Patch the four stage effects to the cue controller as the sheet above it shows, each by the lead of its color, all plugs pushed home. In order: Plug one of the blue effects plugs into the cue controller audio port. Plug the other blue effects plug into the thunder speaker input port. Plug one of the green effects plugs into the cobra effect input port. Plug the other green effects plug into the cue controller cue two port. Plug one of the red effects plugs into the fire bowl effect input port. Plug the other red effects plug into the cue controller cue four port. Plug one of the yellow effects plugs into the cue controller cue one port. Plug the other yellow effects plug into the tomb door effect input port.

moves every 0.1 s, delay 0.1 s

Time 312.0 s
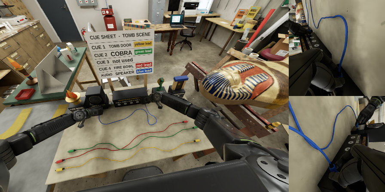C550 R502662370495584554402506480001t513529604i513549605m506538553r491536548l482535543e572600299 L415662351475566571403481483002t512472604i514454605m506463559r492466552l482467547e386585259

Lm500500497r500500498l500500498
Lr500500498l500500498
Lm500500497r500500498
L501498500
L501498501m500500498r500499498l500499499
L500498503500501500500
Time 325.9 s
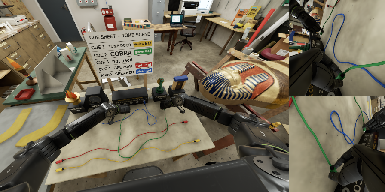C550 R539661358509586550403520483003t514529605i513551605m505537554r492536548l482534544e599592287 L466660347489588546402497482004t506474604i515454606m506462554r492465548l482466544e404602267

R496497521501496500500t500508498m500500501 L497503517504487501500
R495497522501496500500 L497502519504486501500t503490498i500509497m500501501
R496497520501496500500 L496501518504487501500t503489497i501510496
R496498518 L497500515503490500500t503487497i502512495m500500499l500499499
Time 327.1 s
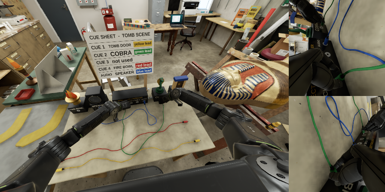C550 R537661369505586551405520477002t513530605i513552606m505537555r492536548l482534544e591593294 L464661357478586547408497462003t505474605i514455605m506462554r491465548l482466544e411606268

hold
L499499498
hold
hold
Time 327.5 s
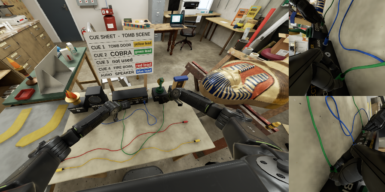C550 R537661369505586551405520477002t513530605i513552606m505537555r492536548l482534544e591593294 L464661357478586547408497462004t505475605i514455605m506462554r491465548l482466544e411606268

hold
R499499499501502500500 L500499501500499500500
R499499500501503500500 L500499502
R499499502501504500500 L500499504
R499499504 L499499504501499500500
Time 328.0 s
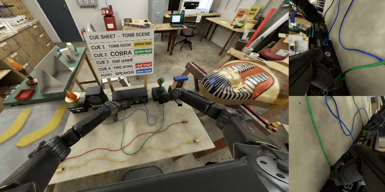C550 R537661370506586551404520478002t513530605i513552606m505537555r492536548l482534544e591593293 L464661357478586547408497461004t506475605i514455605m506462554r491465548l482466544e411606269

R498499505 L499499505
R498499506 L498499504
L499499503
Rt500508497
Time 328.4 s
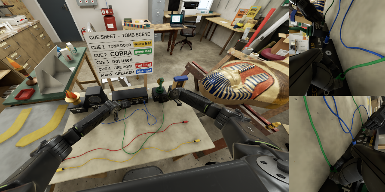C550 R537661371507585551404520481002t513530605i513552606m505537555r492536548l482534544e590594294 L464661359478585547408498461004t506475605i514455605m506462554r491465548l482466544e412606270

Rt500510497i501490497m500500499
Rt500511496i502488496r500500499l500500499 Lt503489497
Rt500512496i502487496 Lt503487497i502509497
Rt500514495i502485495m500501499 Lt502486496i502511496m500500499r500499499l500499499
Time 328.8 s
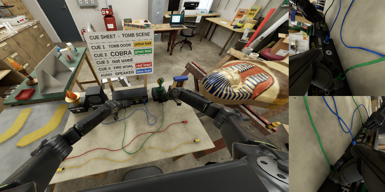C550 R537661372507586551404520481002t513530604i513552606m505537554r492536548l482534544e589594295 L464661359478585547408498461004t507475605i514455605m506462554r491465548l482466544e412606270

Rt500518492i502481492 Lt502481494i502516493
R500500501t502529485i505471484 L499500501t504471488i504525486m499500500l501500500
R500500503t504534480i508465479 L498500502500501500500t507462480i504532477
R500500505501499500500t504534480 L499500503t508462480i502530479l501500500
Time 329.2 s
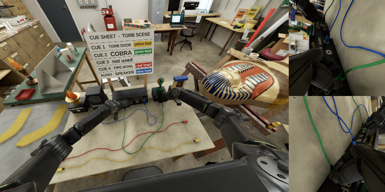C550 R537661372507585551404520481001t513531604i513551605m505538553r492536547l482534543e589594295 L464661360477585547408498460002t505474604i518457605m506462553r491464548l481465543e413606270

R500500507501498501500l500501500 L499500506500502500500t511462480i505530478m500500499
R500500509t503534480 L499501508i505527480
R500500510500498500500 L498501508499503500500t510488493i501503498r500500499l500500499
R499499511 L497500507t508491496i499497505
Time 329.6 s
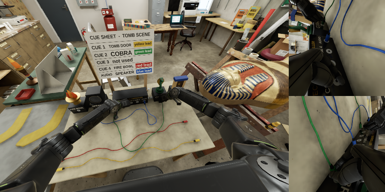C550 R537661373506585552404519479000t514532604i513551605m505538553r492536547l482535543e588594296 L463661361478585548408498462000t507448593i520484587m505460553r491464548l482465543e413605272

R499498511 L498500506t504518511i494474517m500503510r500502508l500502507
R499498510501500500500
L499501504500500500500
R500502500500500500500t503533480i507465478 L500501502t504508504
